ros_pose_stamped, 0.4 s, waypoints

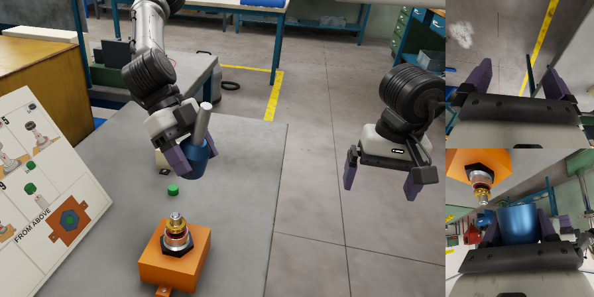R 490 -360 984, 30 59 -75, -88 47 1, 57. L 447 -35 968, 0 0 -100, 0 -100 0, 94. Camera 960 -215 1319, -83 -17 -53, -23 97 4
right_pose: {position: {x: 0.4899, y: -0.3604, z: 0.9837}, orientation: {x: -0.480, y: 0.801, z: 0.189, w: 0.303}}
right_gripper: {position: 0.0571}
left_pose: {position: {x: 0.4466, y: -0.0345, z: 0.9679}, orientation: {x: -1.000, y: 0.000, z: 0.000, w: 0.000}}
left_gripper: {position: 0.0940}

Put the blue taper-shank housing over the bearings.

right_pose: {position: {x: 0.5771, y: -0.3643, z: 0.9723}, orientation: {x: -0.441, y: 0.759, z: 0.242, w: 0.415}}
right_gripper: {position: 0.0471}
left_pose: {position: {x: 0.4474, y: -0.0349, z: 0.9682}, orientation: {x: -1.000, y: 0.000, z: 0.000, w: 0.000}}
